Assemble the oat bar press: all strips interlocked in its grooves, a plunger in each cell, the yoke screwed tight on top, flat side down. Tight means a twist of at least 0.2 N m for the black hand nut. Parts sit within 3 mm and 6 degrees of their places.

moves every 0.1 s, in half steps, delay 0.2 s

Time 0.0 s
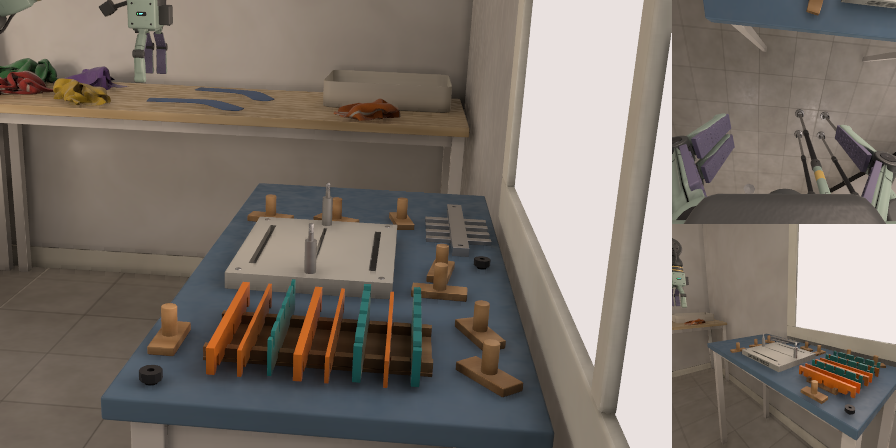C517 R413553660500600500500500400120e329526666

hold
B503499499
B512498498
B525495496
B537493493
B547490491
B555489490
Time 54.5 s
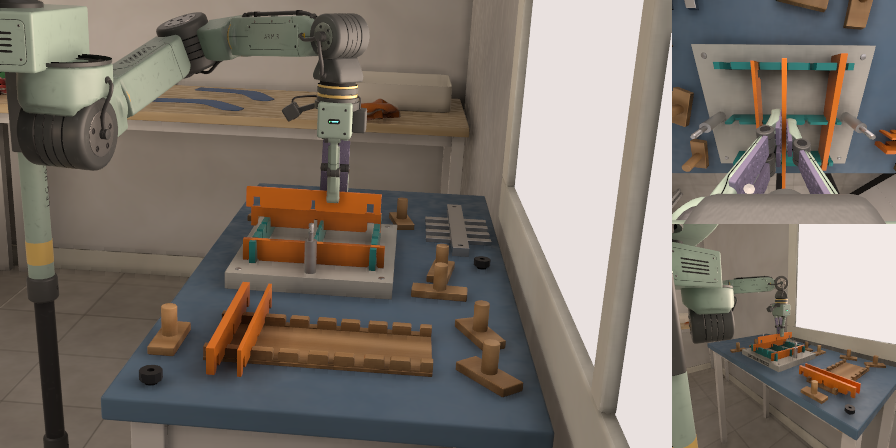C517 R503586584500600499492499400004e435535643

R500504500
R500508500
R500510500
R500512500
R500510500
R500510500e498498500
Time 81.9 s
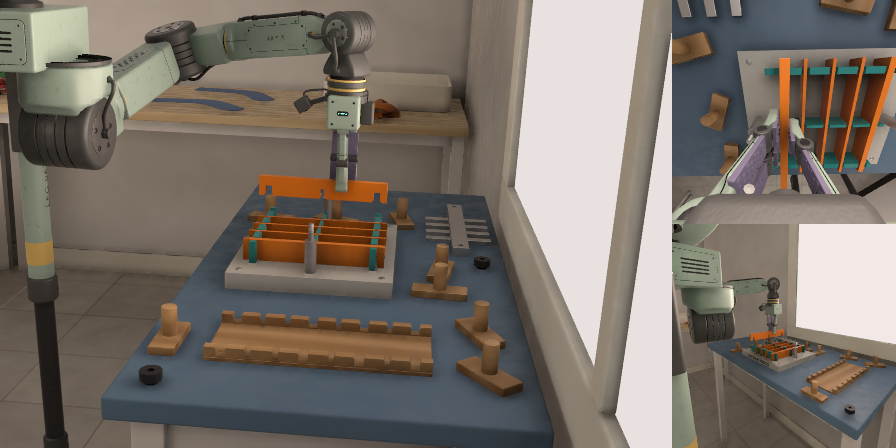C517 R507587604499600500491500400009e429539646

hold
R500500498
hold
hold
R502504498
R502512498
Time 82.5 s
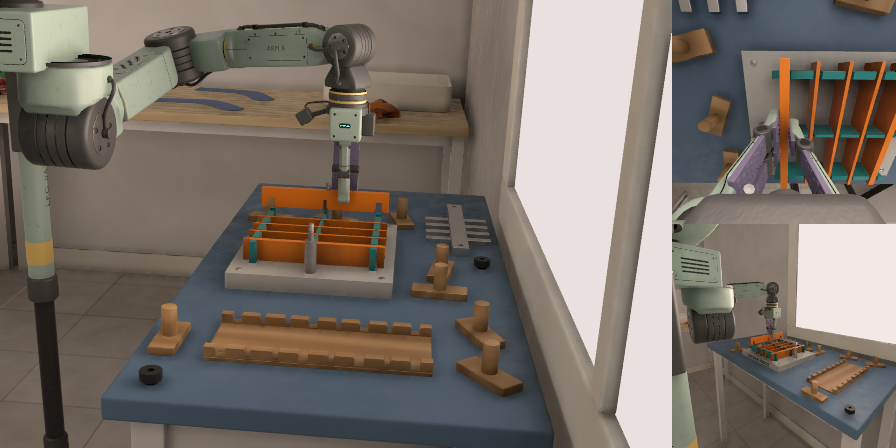C517 R507591605500600500492500400009e428541647

R502520498
R500526500
R500532500
R500534500
R500526500
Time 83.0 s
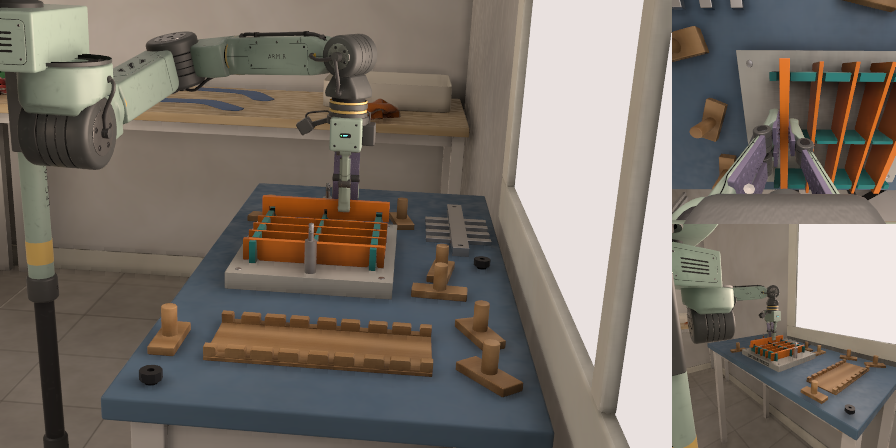C517 R508597605500600500492500400009e429545647

R500518500
R500508500
hold
R500502500
hold
hold
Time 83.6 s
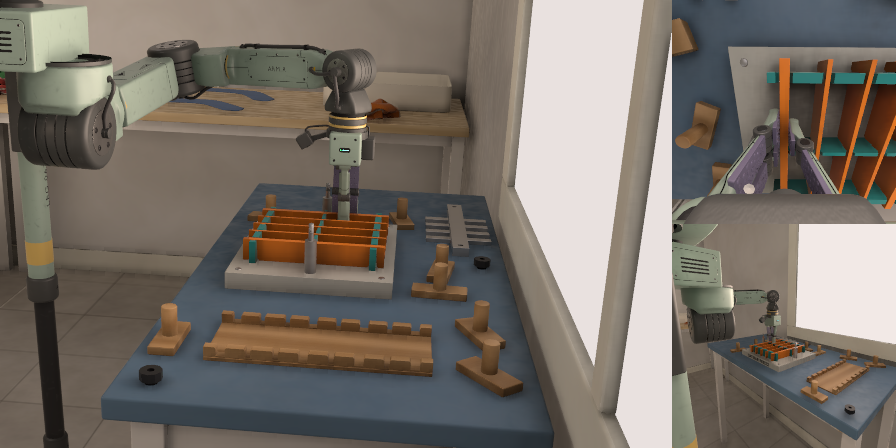C517 R508601605500600500492500400009e429547648

R500502500500500500513
hold
hold
hold
R500492500
R500464500e500476496
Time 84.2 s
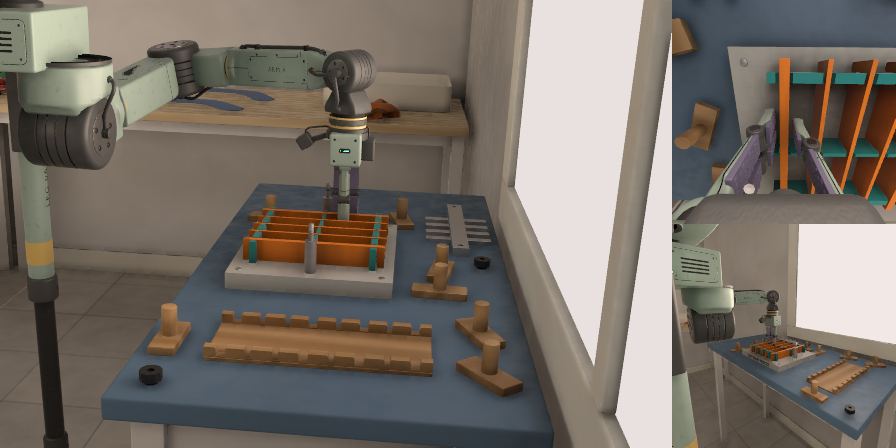C517 R508602605500600500492500400023e429547648

R500434500e499460492
R500418500e501456490
R501418506500496500512
R498440524500482500500
R496464543500466502500
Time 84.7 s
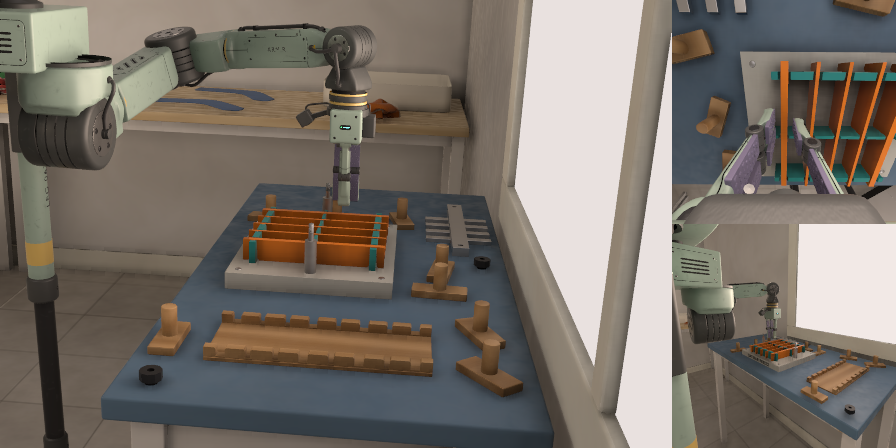C517 R508589605500600500492500400022e428540647

R495482559500448502500e474484502
R496496565500436500500e468484503
R496502563500432500500e468486503
R493506561500432500500e474490502
R495510561500432500500e476494502
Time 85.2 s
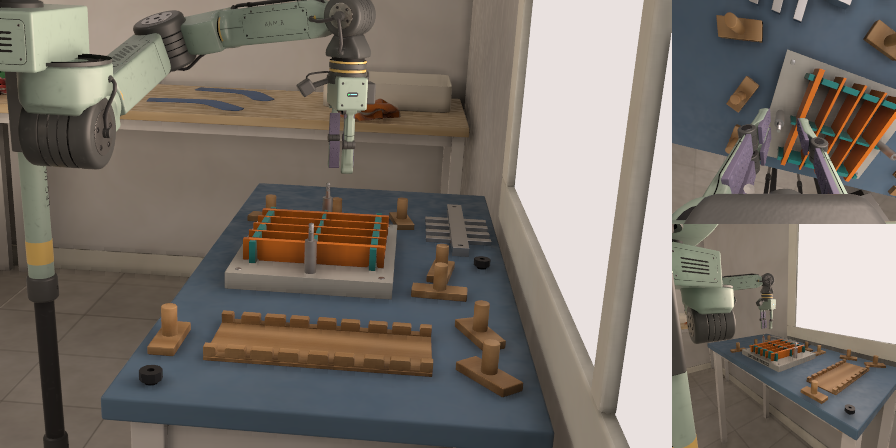C517 R507580616500600500528500404034e423535646

R496518563500432500500e478496502
R496534565502436500500
R495546557502448500500
R495550539500468500500
R498544518500486500500
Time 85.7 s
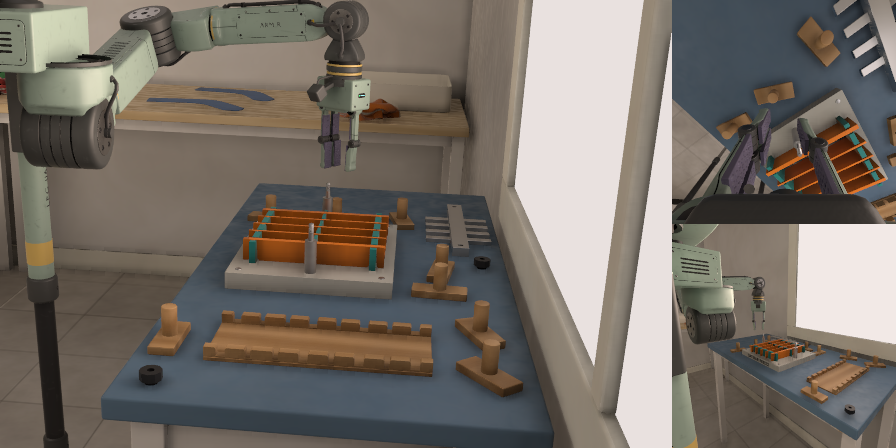C517 R505584633500600500580500439034e417534647

R499526506
hold
R500500500
hold
R500504498
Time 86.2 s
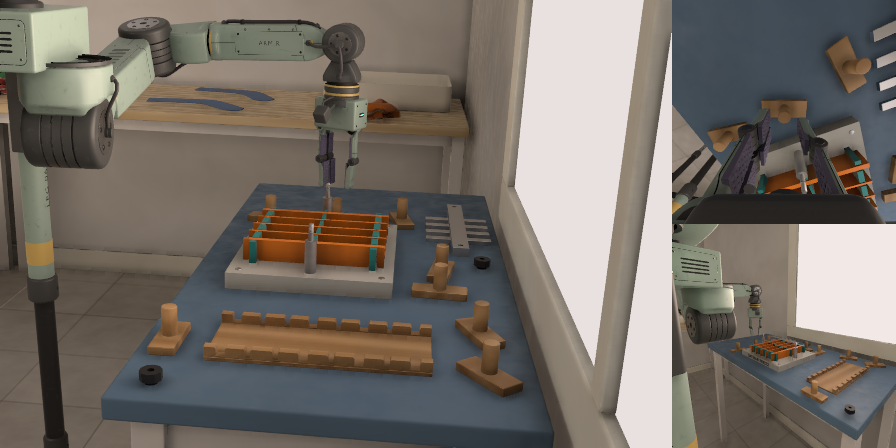C517 R505593639500600500588500453034e415538649

R500514498e498500500
R500526498
R500534498
R500538498
R500528500
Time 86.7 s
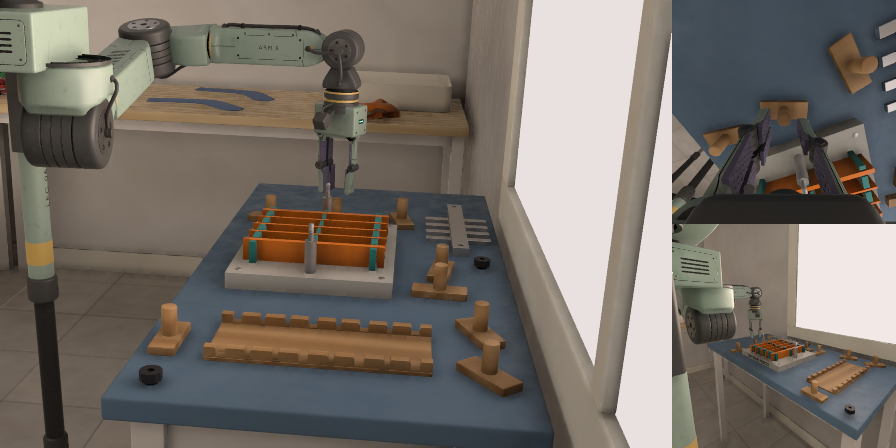C517 R505597638500600500588500452034e415539649

R500514500500500500478
R500506500
hold
hold
hold
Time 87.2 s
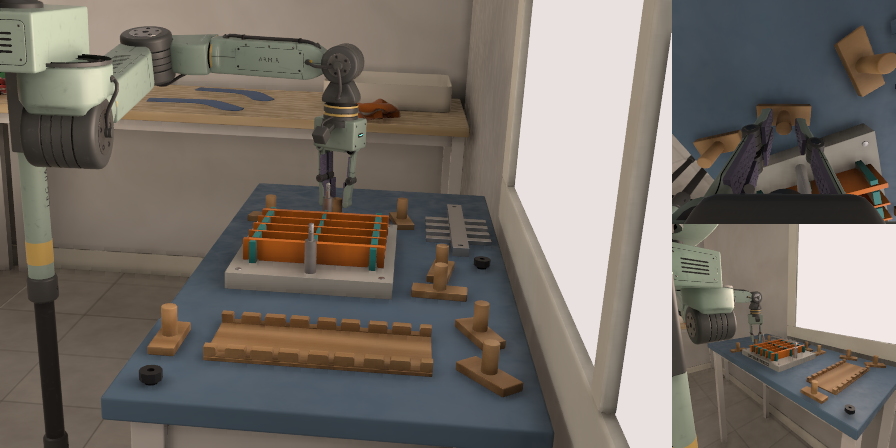C517 R505602638499600500588500453025e415542650

hold
hold
hold
R500494500500500500490
R500468498
R498436496500498498500e495464492
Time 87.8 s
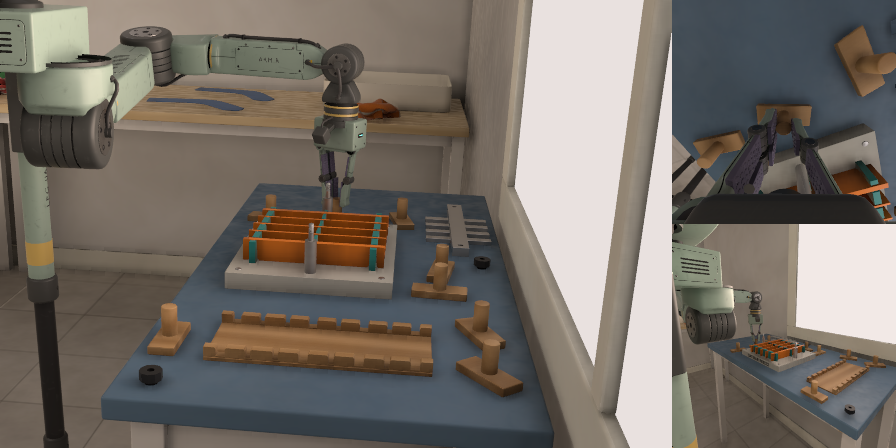C517 R505602638499600500588500452018e415542650

R493408487500496500500e493448487
R488398473500492500500e495446484
R480400452500486500500e490446483
R470412434500480500500e484446481
R462440417500474502500e487476491
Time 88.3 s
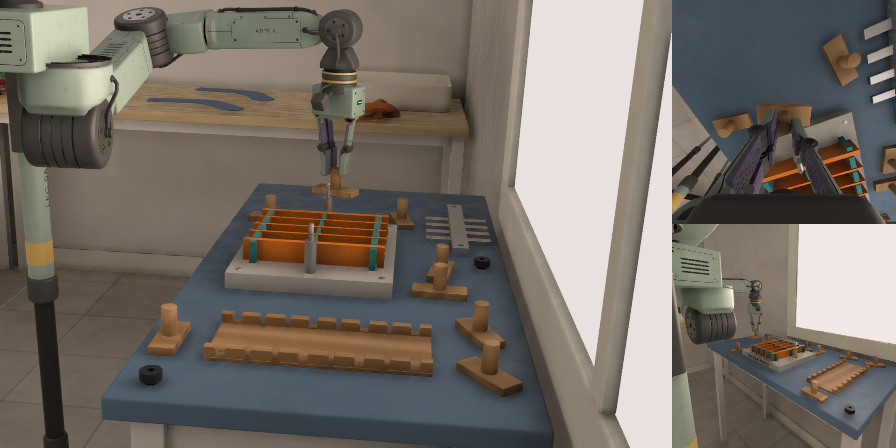C517 R503584635500600500589500455018e414533647

R457464403498468502500e488488497
R455496400498466502500e488494499
R455522406498468500500e497516506
R467552427498476500500e501530512
R477572450498486500500
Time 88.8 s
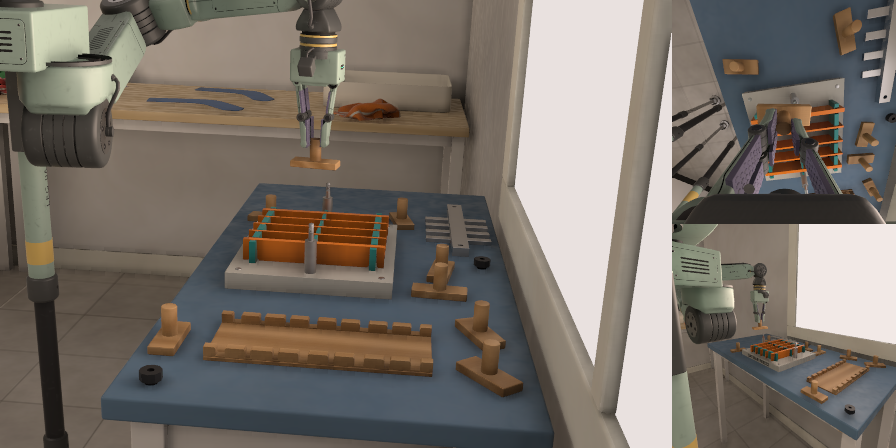C517 R493570612500600501598500479018e410524644

R488568475498494502500
R495550488
R500524498
R500508500
hold
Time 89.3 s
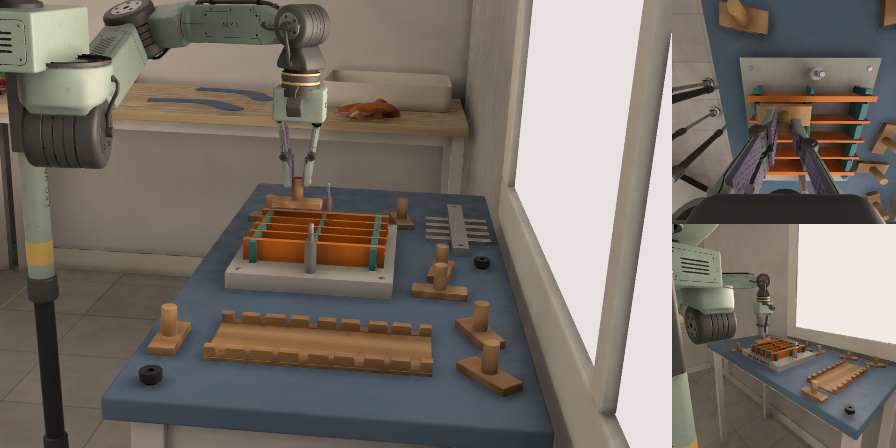C517 R488585601499600500600501491018e411531647

hold
R502504498500498500500
R502508498
R502516498
R500524498
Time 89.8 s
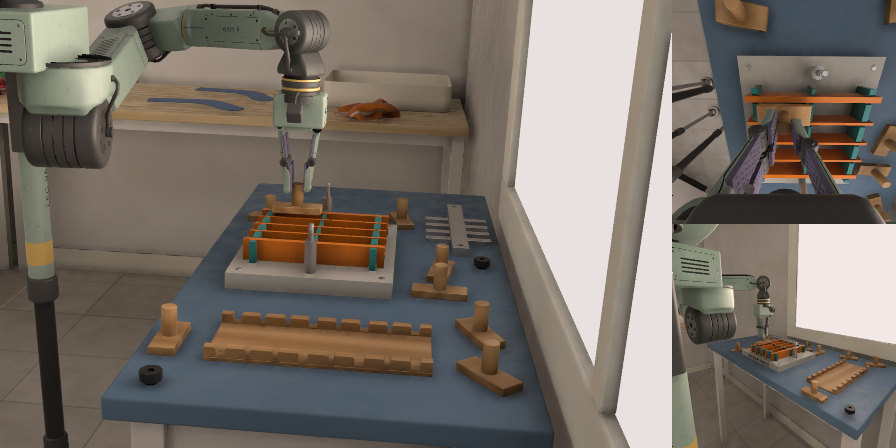C517 R488587600499600500600501492018e411532647

R500532498
R500536500
R500528500
R500518500
R500508500
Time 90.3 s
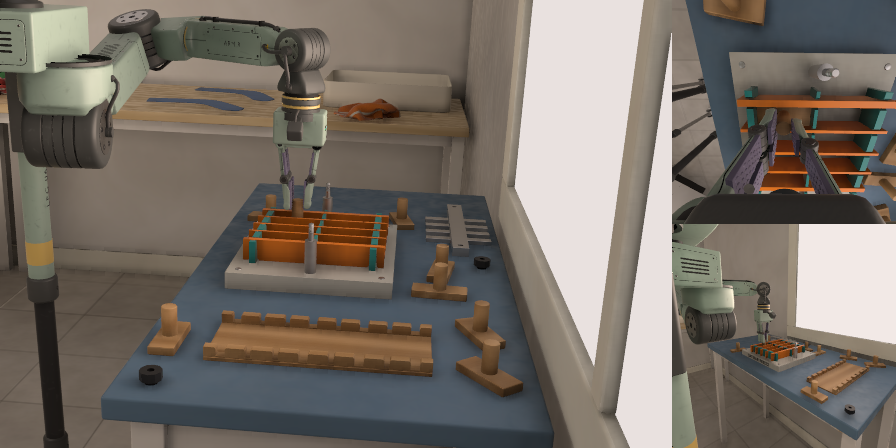C517 R488594600499600500600501492018e412535648

R500504500
hold
hold
R500500500500500500514
hold
hold
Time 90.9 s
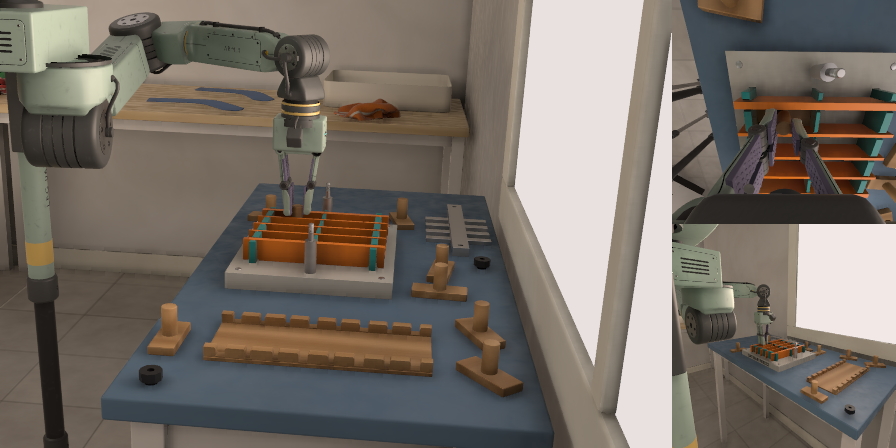C517 R488596600500600500600500492018e412536649

hold
hold
hold
R500496500
R500478500e496484496
R498458504e491478495
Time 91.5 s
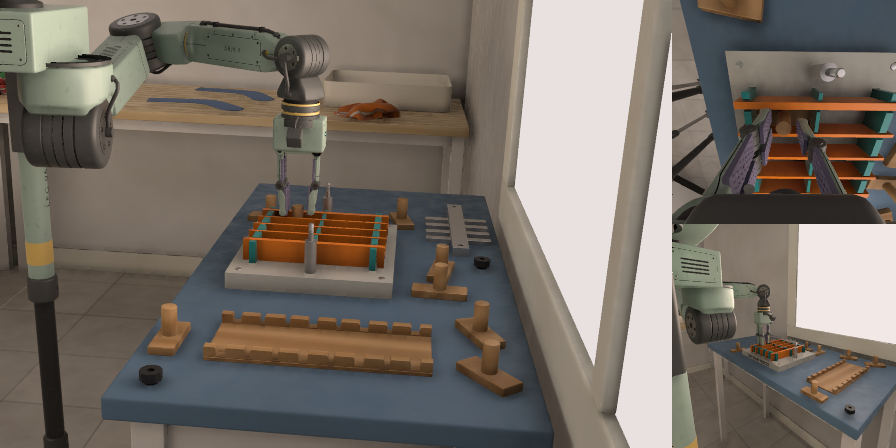C517 R488596600500600500600500492032e412536648

R492456523500502500503e478482496
R484468544500504500500
R474480573500508500500
R468490593500512500500
R463500604500514500500e428530505
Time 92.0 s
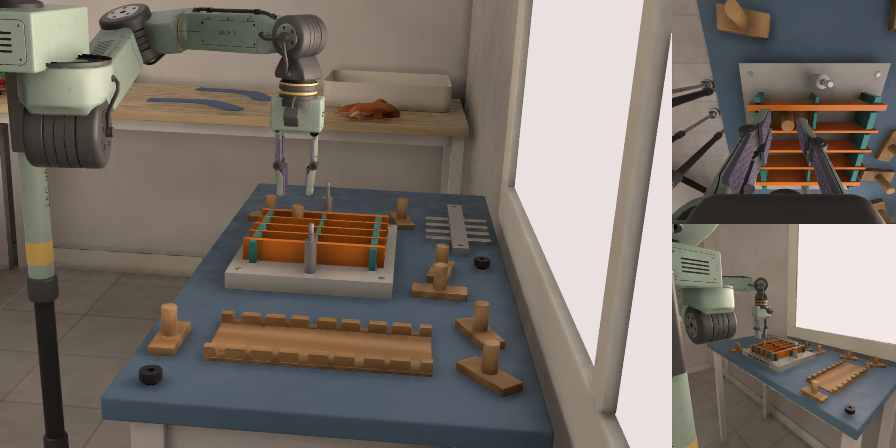C517 R486587605500600500600500491035e407533648

R461506604500516500500e432526500
R464514596500514500500
R469524583502510500500
R479532558502506502500
R491530529
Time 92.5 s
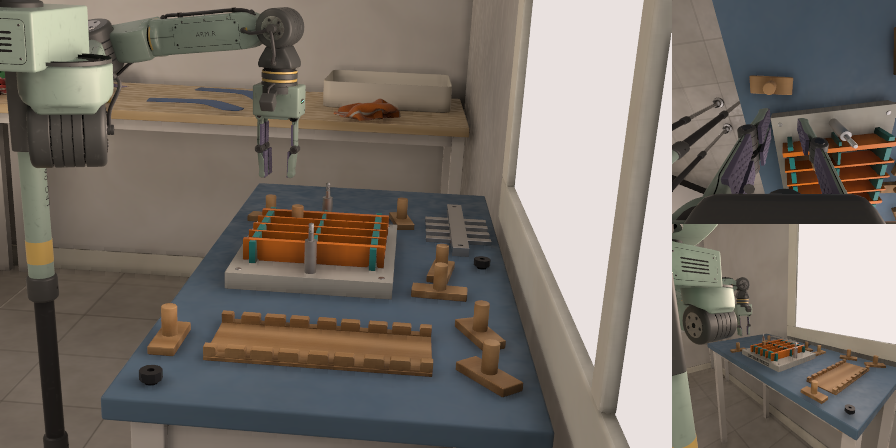C517 R476588634501600499597499477035e386543649

R497518510
hold
R500500500
hold
R500502500
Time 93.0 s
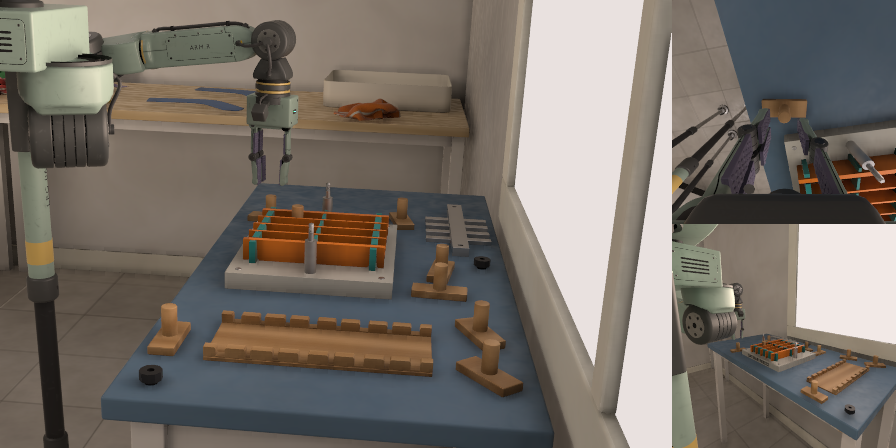C517 R474593640500600500597500476035e385546649

R500512498
R500526498
R502536498e496514502
R500538500e494510501
R500528500e494510501
R500516500500502500477
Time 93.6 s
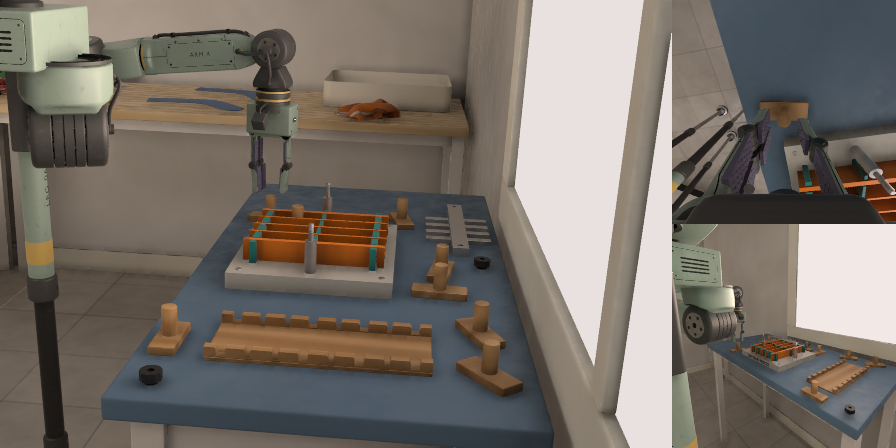C517 R474598639500600500597500476035e385548649

R500506500
hold
hold
hold
hold
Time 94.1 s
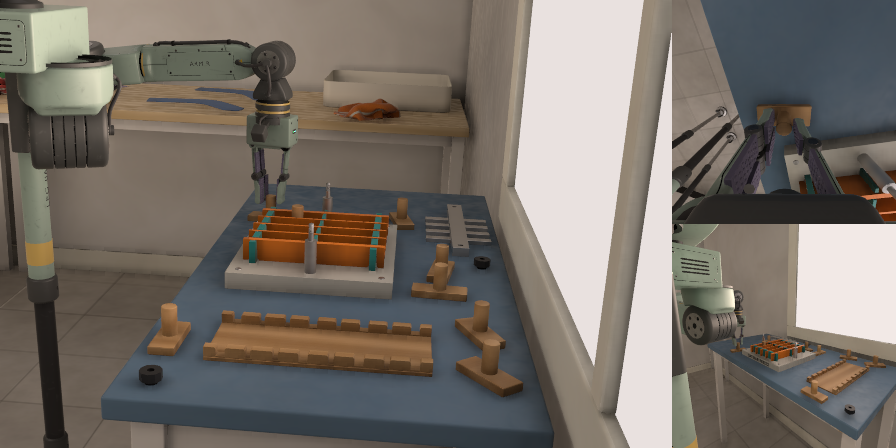C517 R474602639500600500597500475020e384549649

hold
hold
R500496498500500500490
R502470496
R503438488500498500500
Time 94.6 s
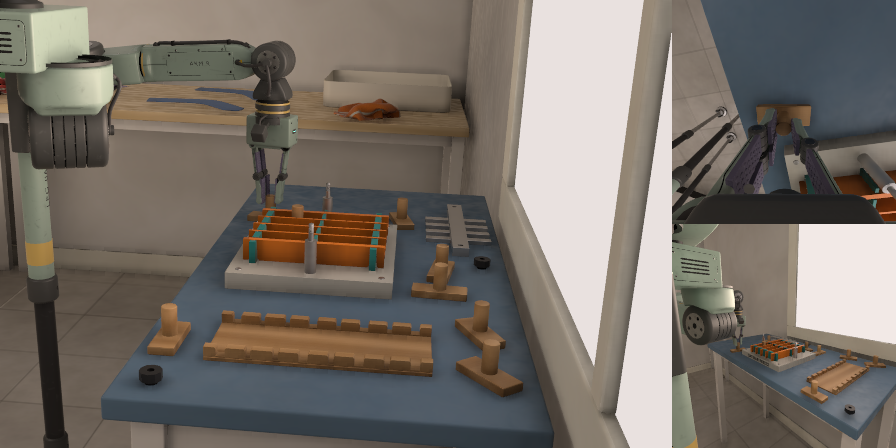C517 R474602639500600500597500475018e384549649

R509416467500496500500
R517412442500494500500e528446495
R523424418500492500500e542442494
R525444401500490500500e550448493
R528466393498490500500e558454493
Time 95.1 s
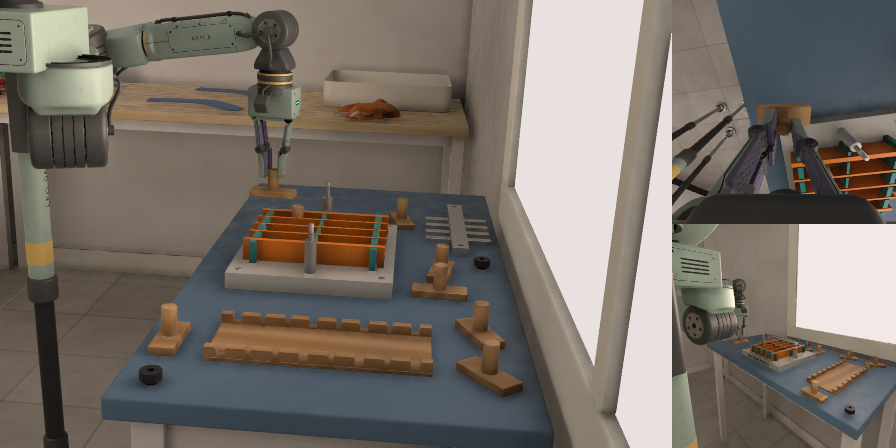C517 R476586632500600500597500477018e388541648

R532478385498488500500e567454490
R532490389498488500500e569460488
R528502393498488500500e573470487
R522518416e568508500
R515532444498496498500e555530505
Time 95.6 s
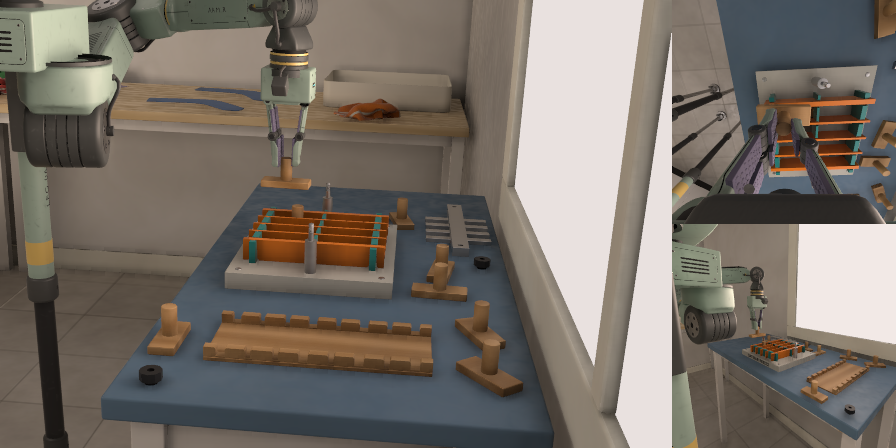C517 R483577604500600501599500487018e405527646

R508542475e527532508
R503542492
R500526500
R500508500500500500500
hold
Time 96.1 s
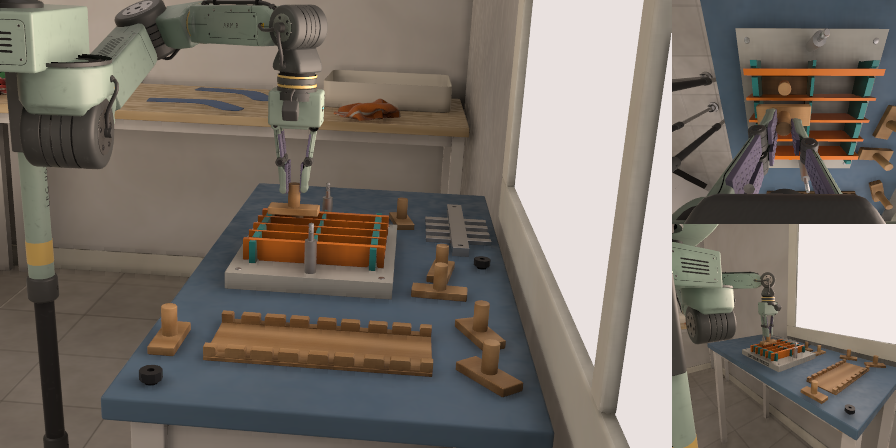C517 R487585590500600500600500492018e416531646

hold
R500504500
R502510502
R502518500
R500524500
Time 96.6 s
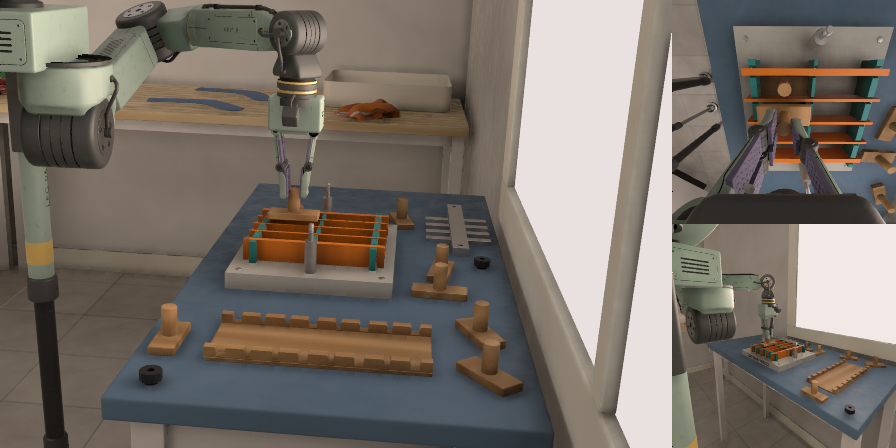C517 R487586590500600500600500492018e416532647

R500530500
R500534500
R500528500
R500518500
R500508500
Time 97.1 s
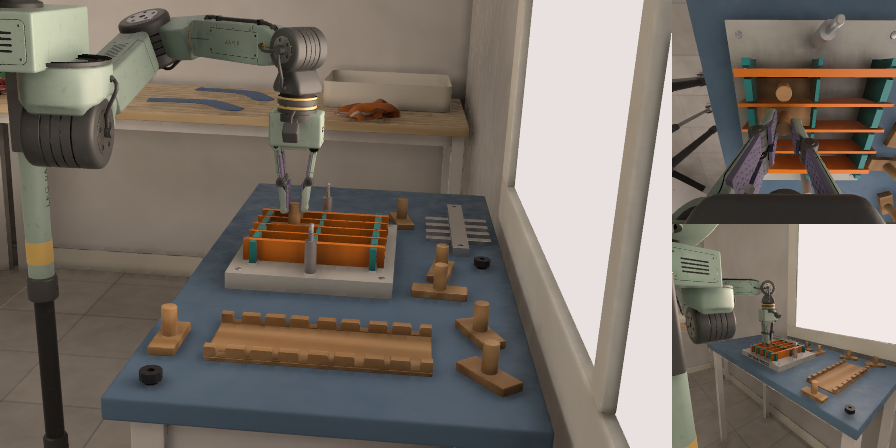C517 R487594590500600500600500492018e417536648

R500504500
hold
hold
R500500500500502500514
hold
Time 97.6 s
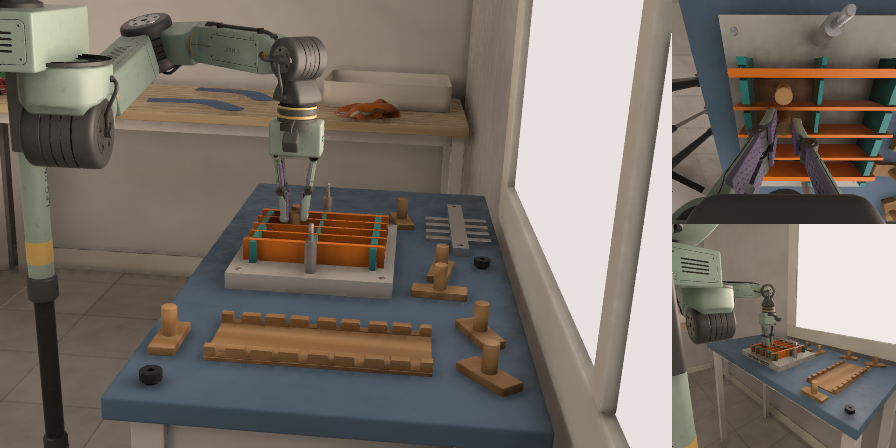C517 R487596590500600500600500492018e417536648

hold
hold
R500496500
R500476500
R504456500500502500500
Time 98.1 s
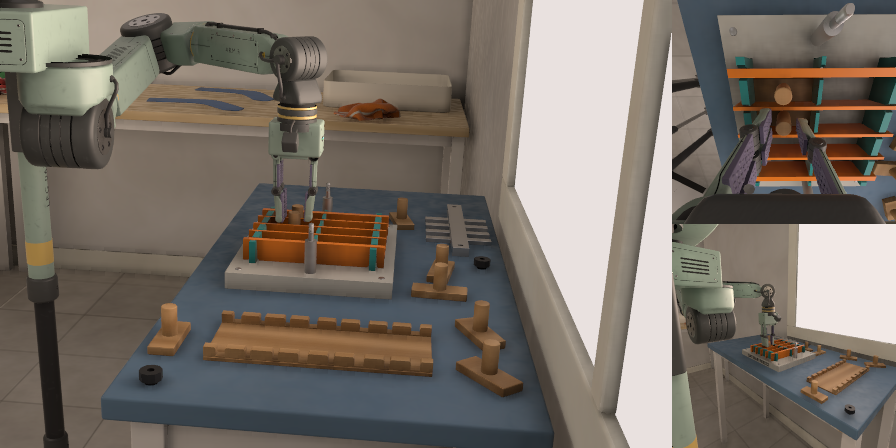C517 R487596590500600500600500491032e417536648

R527454491500518500500e527480490
R555468483500536500503e559490485
R574484477500552500500e581502481
R582494476500564500500
R580498477500568500500
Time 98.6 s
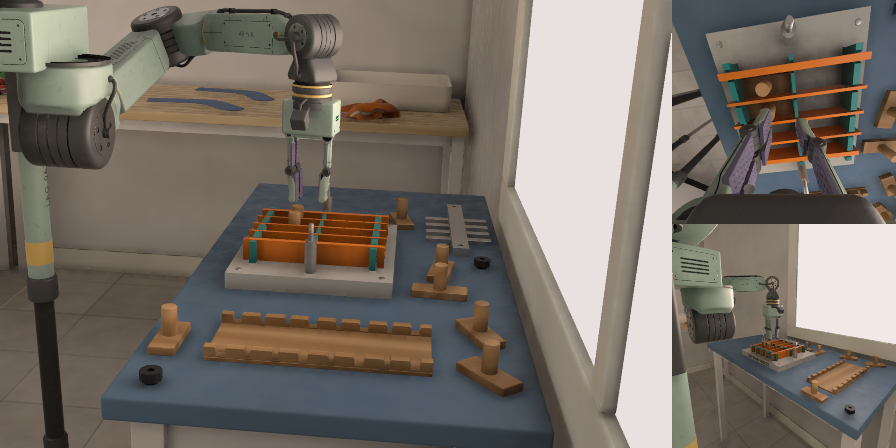C517 R495587588500600500596500473034e423533646

R574500477500568498500
R572500479500568498500
R568500480502568498500e562512470
R570502480502568498500e559508467
R570502480500568498500e559512465
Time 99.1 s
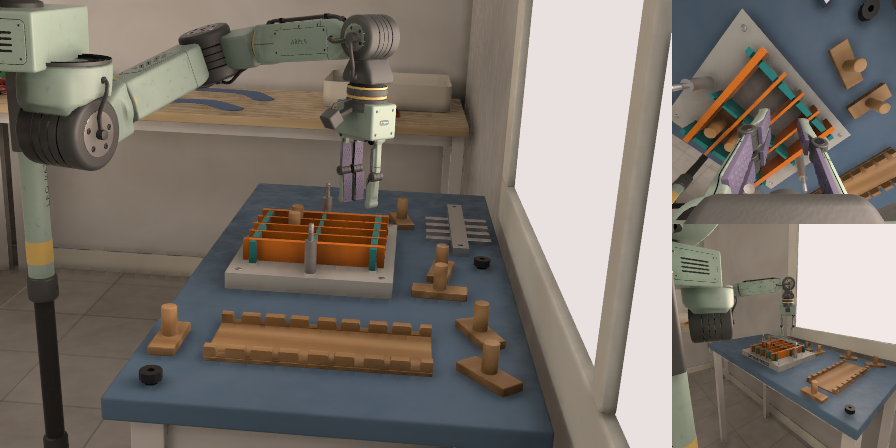C517 R516586582499600499561500421035e445539639

R574502479500568498500e561516460
R576504477500568498500e560516456
R582512474500568498500e562516450
R580522477500560498500e558516449
R559530485502542498500e541516462
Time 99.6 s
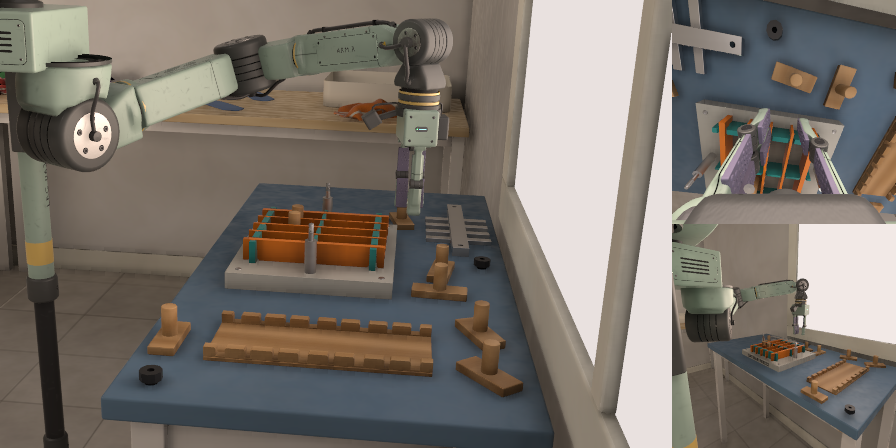C517 R536587576499600500501500400035e462542629

R535532491502522498500
R516520497500510498500
R504508500
hold
hold
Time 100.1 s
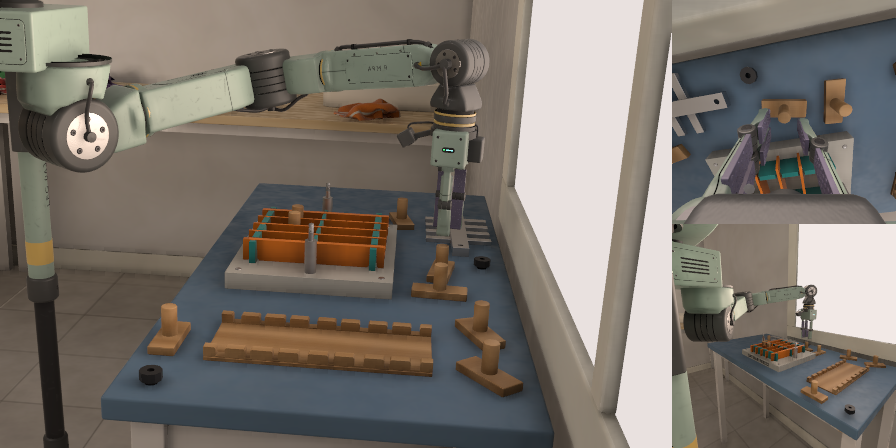C517 R548593573499600500474500404035e472547620

hold
R498512500
R496526498
R498538500
R500538500
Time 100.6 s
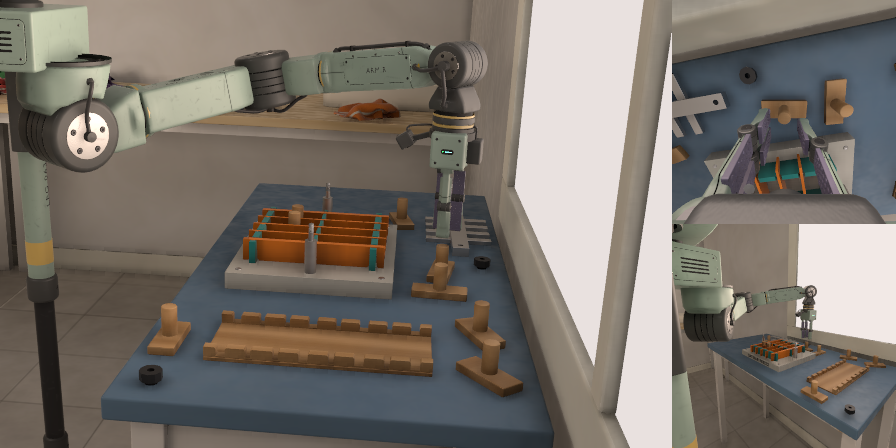C517 R547595573500600500474500404035e472547621

R500530500
R500518500500498498477
hold
R498502500500500500500
hold
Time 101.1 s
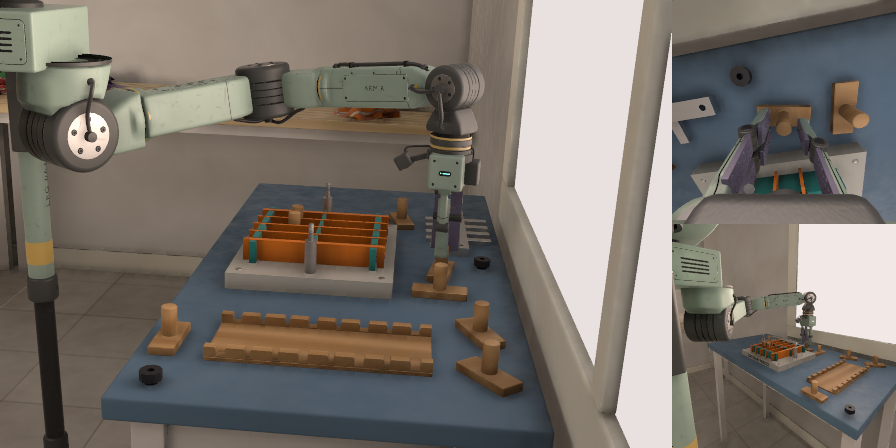C517 R547602573500600500475500403034e472552622

R500500500
hold
hold
hold
R500494500500500500490e498490500
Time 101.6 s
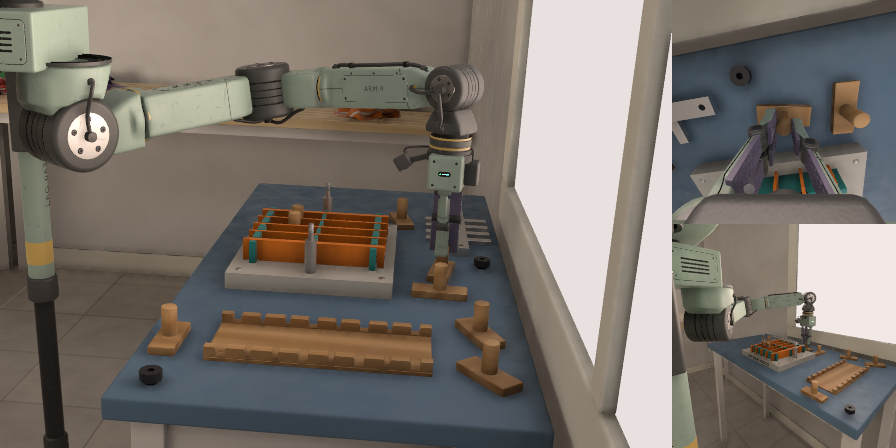C517 R547602573500600500474500403018e472552622

R496472502500502500500e496476500
R490444505500508500500
R473424510500524500500
R455424518500540500500
R446438525500554500500e461460530
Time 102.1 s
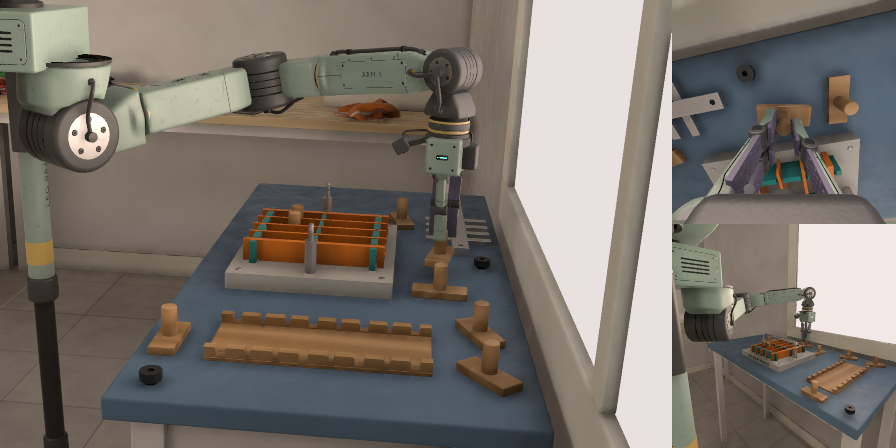C517 R544592574501600500466500406018e469546623

R444458525500560502500e455456530
R446474523500562502500e457474530
R448484521500562502500e463498530
R448490521500564502500e458488528
R450494521500562502500e454480526
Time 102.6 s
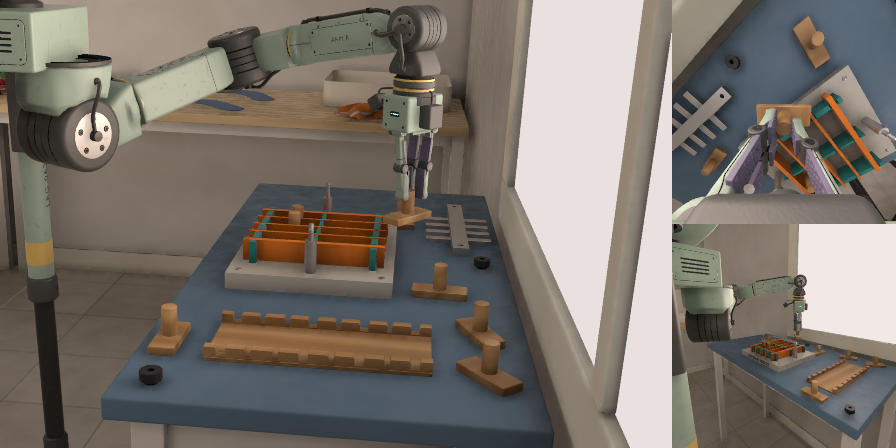C517 R531581580501600500426501433018e460539630

R448496523500562500500e454494528
R448500523500562500500e459514530
R446508525500558502500e454510528
R450514523500550502500e448492525
R463524515500534502500e461496518
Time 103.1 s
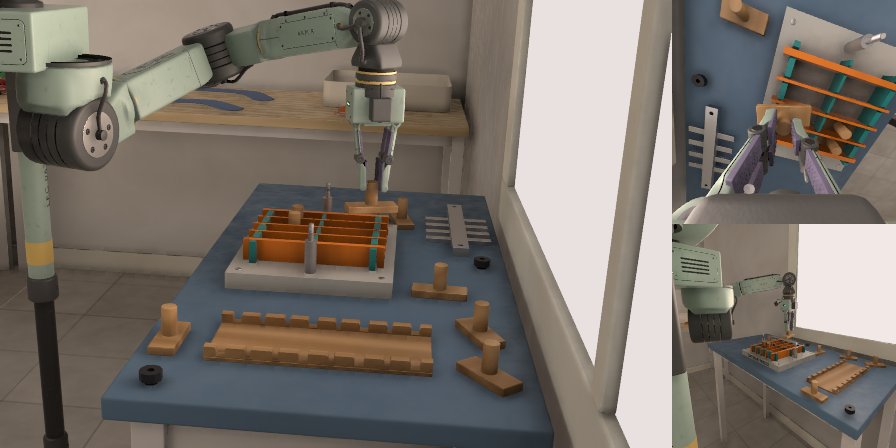C517 R517580585501600500401501486018e447539638

R477528508500520500500e475510514
R490520505500508500500e491510507
hold
hold
hold
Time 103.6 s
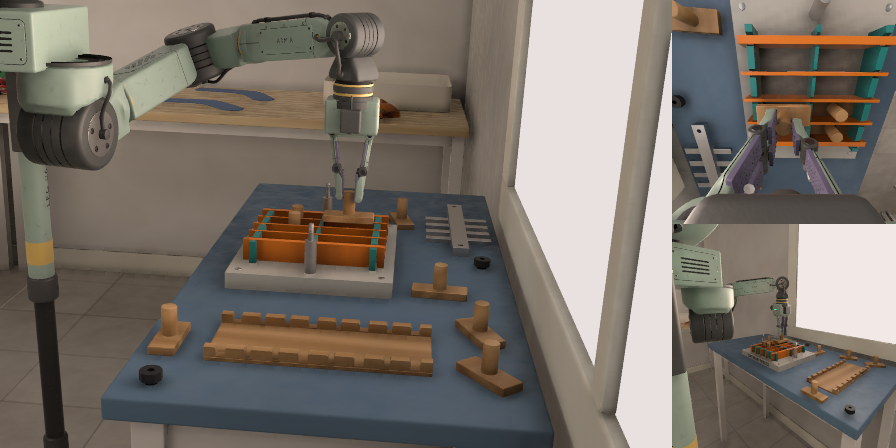C517 R509586589500600500400500508018e438539643

R500504498
R500510500
R502520500
R502526500
R500532500
R498534500
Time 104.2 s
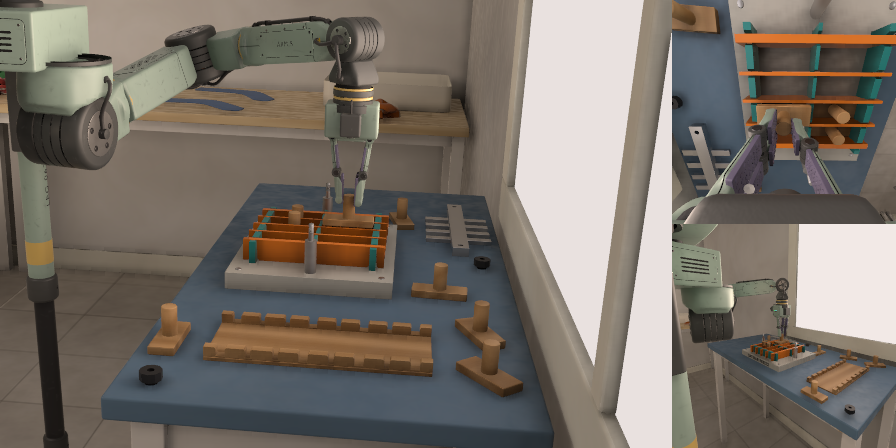C517 R510589589500600500400500508018e439542643

R500528500
R500518500
hold
R500504500
Re498496500
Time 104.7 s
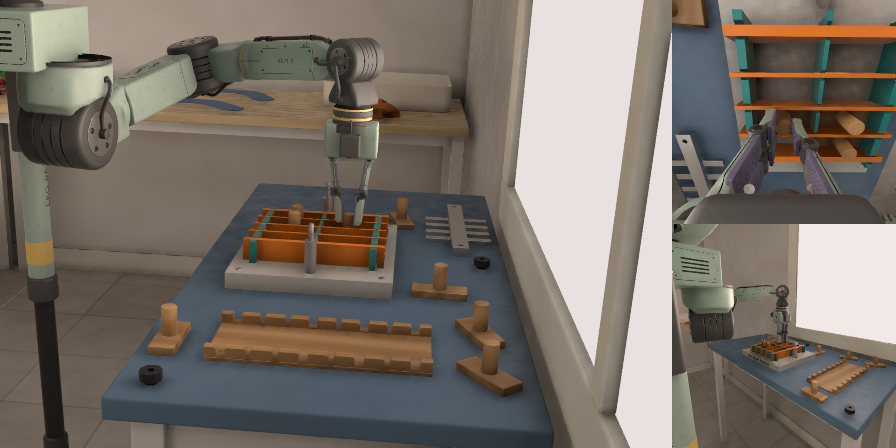C517 R509596589500600500400500508018e439545644

hold
hold
hold
R500502500500498500514
hold
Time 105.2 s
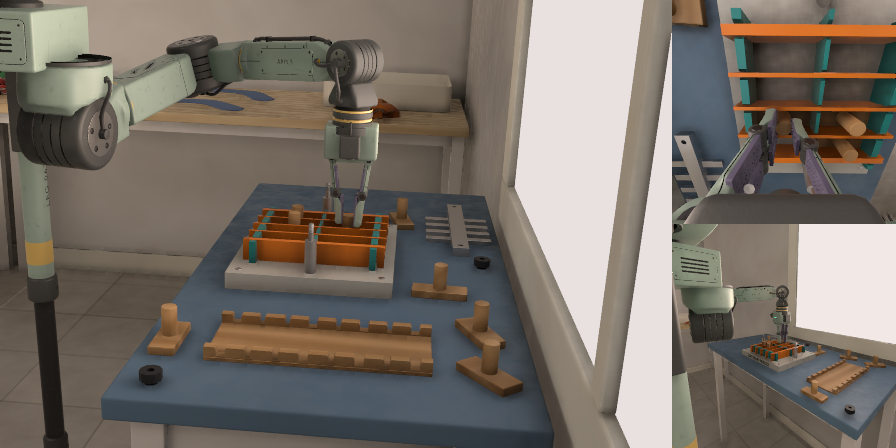C517 R509596589500600500400500508018e439545644

hold
hold
hold
hold
R500488500
R500466500
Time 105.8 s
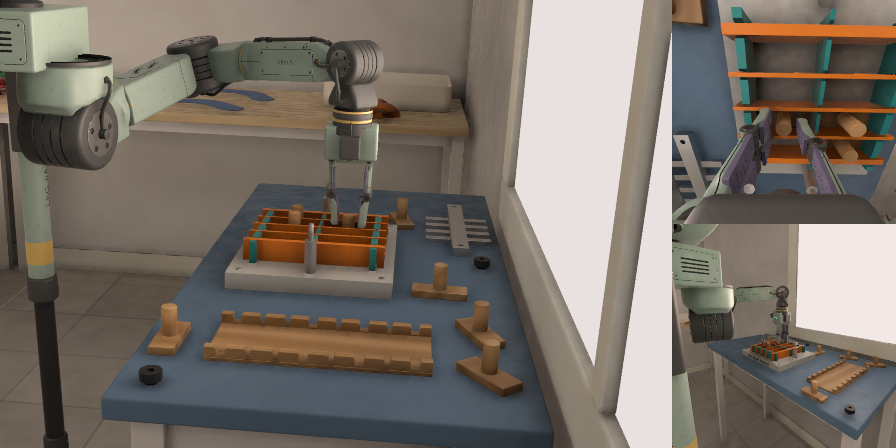C517 R509596589500600500400500507032e439545644

R507454491500502500503
R520460478e526474482
R538472458e546474472
R559484436500502500500e574482455
R569494421500504500500e587490444
